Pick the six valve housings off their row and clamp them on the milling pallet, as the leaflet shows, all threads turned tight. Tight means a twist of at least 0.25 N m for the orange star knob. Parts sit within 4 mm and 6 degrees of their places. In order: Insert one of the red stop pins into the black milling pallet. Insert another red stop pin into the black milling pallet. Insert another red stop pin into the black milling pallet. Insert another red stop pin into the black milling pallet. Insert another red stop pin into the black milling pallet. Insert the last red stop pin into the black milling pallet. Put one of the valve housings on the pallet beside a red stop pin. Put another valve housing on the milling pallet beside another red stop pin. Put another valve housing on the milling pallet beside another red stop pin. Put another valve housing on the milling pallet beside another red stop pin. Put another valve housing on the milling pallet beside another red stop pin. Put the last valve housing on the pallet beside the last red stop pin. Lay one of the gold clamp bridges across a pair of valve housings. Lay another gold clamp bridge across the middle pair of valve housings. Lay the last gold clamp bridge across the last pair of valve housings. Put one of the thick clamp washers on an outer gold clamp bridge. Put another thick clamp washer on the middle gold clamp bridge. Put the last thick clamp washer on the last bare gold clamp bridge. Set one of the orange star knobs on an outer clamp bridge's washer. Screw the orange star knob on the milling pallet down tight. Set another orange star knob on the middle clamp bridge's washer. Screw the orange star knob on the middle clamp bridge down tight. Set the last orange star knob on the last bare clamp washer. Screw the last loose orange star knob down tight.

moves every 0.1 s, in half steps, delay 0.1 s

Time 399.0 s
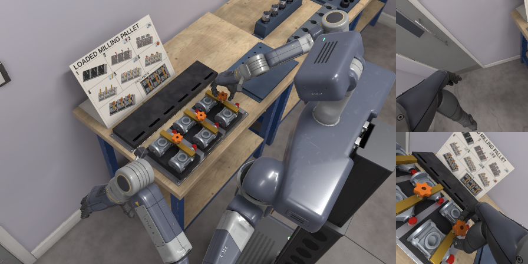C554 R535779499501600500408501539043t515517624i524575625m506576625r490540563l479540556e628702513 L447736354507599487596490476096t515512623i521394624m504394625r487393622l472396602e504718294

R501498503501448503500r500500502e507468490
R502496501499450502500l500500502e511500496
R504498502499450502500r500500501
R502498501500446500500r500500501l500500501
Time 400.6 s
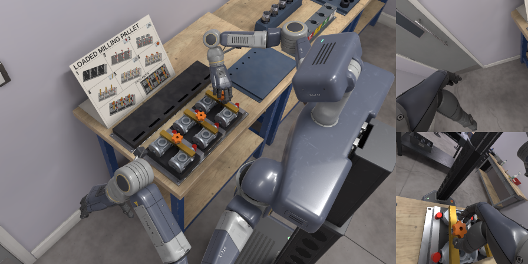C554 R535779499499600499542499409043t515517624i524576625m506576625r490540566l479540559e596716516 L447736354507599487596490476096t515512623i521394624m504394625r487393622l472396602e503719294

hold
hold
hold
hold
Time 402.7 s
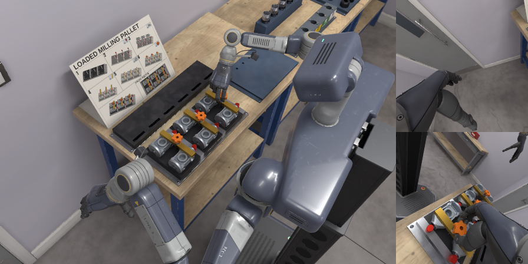C554 R535779500501600500455501411028t515526624i524568625m505568625r490540561l479540555e616726515 L447736354507599487596490476096t515512623i521394624m504394625r487393622l472396602e503719294

R502500501501608503500
R502498501500596500500t505540482r500501497l500501498
R502500501500582500500
R502500501500574500500e524458495
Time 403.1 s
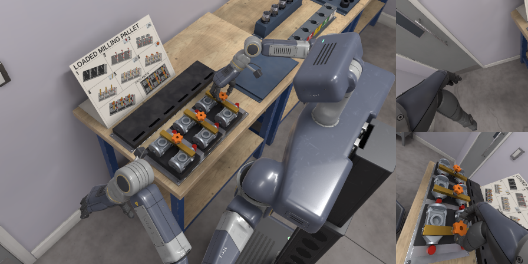C554 R535779500501600500406501466027t515526624i525568625m505568625r490541558l479540553e634724510 L447736354507599487596490476096t515512623i521394624m504394625r487393622l472396602e503719294

R502500501500570500500r499501499l500501499e510446502
R502500501500568500500
R502500501500566500500
R502500501500572500500r500502499l500500499
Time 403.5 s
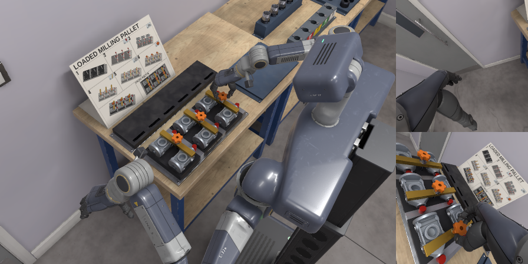C554 R535779499501600500401501517027t515526624i525568625m505568625r490542557l478542552e637715510 L447736354507599487596490476096t515512623i521394624m504394625r487393622l472396602e503719294

R502500501500582500500
R502500501502592501500e430548520
R501500503502600501500
R501500503500608500500e379548517
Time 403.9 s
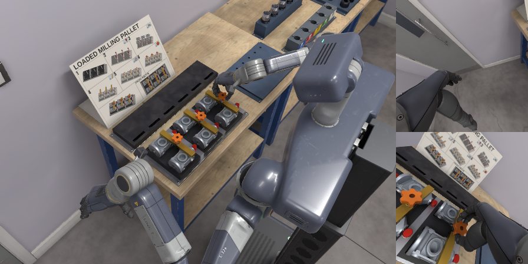C554 R535779499500600500430500571027t512526624i525567625m505569625r490543556l478542551e629724512 L447736354507599487596490476096t515512623i521394624m504394625r487393622l472396602e503719294

R503500503500610500500e368534508
R507500503501600498500t514540482m500478490e380500505
R507498503501562498500e427482503
Rt520539483i495482493e472492499
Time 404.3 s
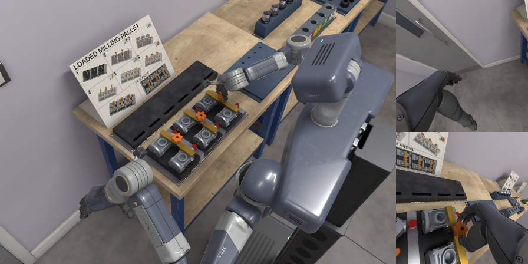C554 R534779499499600500495500600025t504527623i526565625m506569625r490543556l478542551e603730515 L446736354507599487596490476096t515512623i521394624m504394625r487393622l472396602e503719294

R508498501501506498500t521539482
Rt522540482i495482493
hold
Rt516529491i496486496m498484494
R506498502t504509499i498496499m499495499e498488504
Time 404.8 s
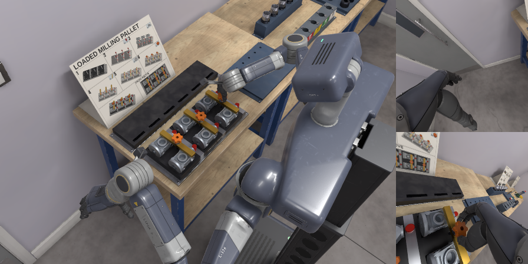C554 R534779499500600501499499600026t507527623i526566625m507569625r490543556l478542551e600729515 L447736354507599487596490476096t515512623i521394624m504394625r487393622l472396602e503719294

Rt499499500i500501500m500501500e498482506
Rt499498499i500502500m501503500
Rt499498499i500503500m501504500
Rt500497500i500503500m500505500
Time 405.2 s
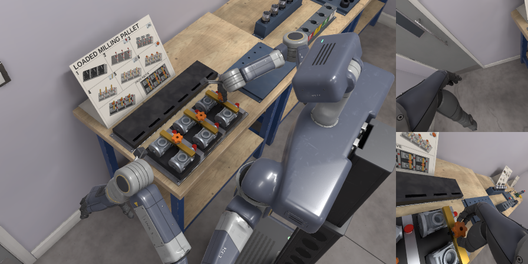C554 R535779500500600501500499600031t506523623i526568625m507571625r490543556l478542551e600727515 L447736354507599487596490476096t515512623i521394624m504394625r487393622l472396602e503719294

R503494499t505487501i500513500m500511500r500500503l500499501
R501478498t507481501i499520500m499518500r500498506l501498505
R503458499t507480501i498521500m499520500r500499504l501499504
R513442501500498500500m499511500r500498505l500499503
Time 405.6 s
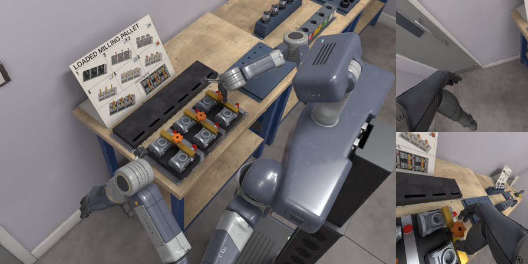C554 R535777500500600501501499600056t510511624i526581625m507583626r490542559l478540553e599726515 L447736354507599487596490475096t515512623i521394624m504394625r487393622l472396602e503719294

R526438505499494502500t503494500r500499504l501498503e526466505
R554454512500490500500r500498503
R577474518500486500500t501500500r500500502l501500502
R589490521498482499500r500500502
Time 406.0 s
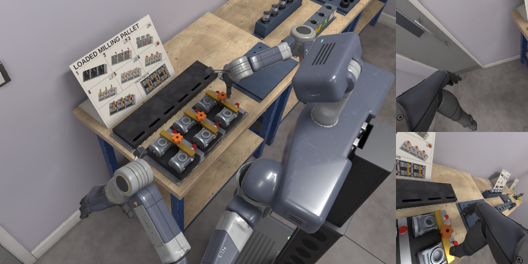C554 R541765501500600501496499600080t515499624i524594625m506594626r490540564l479538557e607720516 L447736354507599487596490476096t515512623i521394624m504394625r487393622l472396602e503719294

R593498523500482500500l500501501e640490469
R591500522500482500500l500500501
R592500520500482500500l500500501
R592500520500482500500
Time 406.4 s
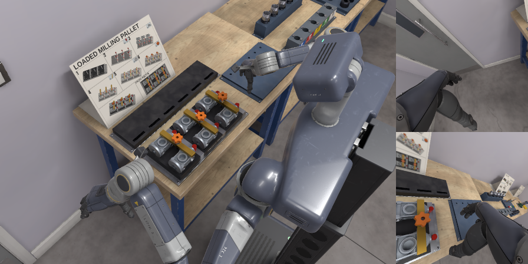C554 R560764506500600500483500598080t515499624i524594625m506594626r490540566l479539559e637718510 L447736354507599487596490476096t515512623i521394624m504394625r487393622l472396602e503719294

R583500519500482500500e633496390
R556500511500488500500
R528500506
R514500504500498500500
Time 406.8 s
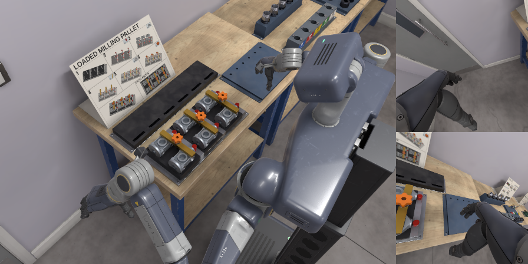C554 R577764509500600500471500596080t515499624i524594625m506594626r490540566l479539559e663718489 L447736354507599487596490475096t515512623i521394624m504394625r487393622l472396602e503719294

R508496508502496501500e507548479
R505490509504494500500e488628477
R512494507e460676465
R522504499498500499500e437678449
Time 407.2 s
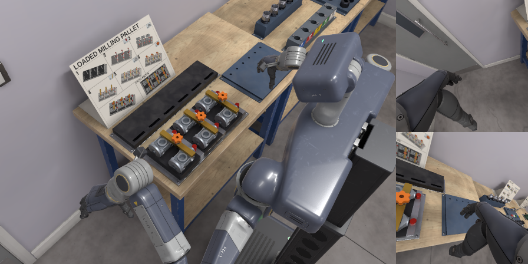C554 R578763511500600502467498595080t515499624i524594625m506594626r490540566l479539559e664731484 L447736354507599487596490476096t515512623i521394624m504394625r487393622l472396602e503719294

R521506496e438632451
R515502500498500499500e450584465
R514502502498498499500e455562472
R517504501e461550474
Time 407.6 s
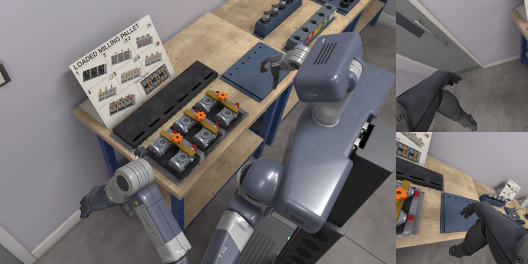C554 R582764511499600501467499594080t515499624i524594625m506594626r490540566l479539559e652760474 L447736354507599487596490476096t515512623i521394624m504394625r487393622l472396602e503718294

R517502501501498498500e472534479
R516500503e481522483
R518498503500496500500e482520481
R542498509500490500500e452546460
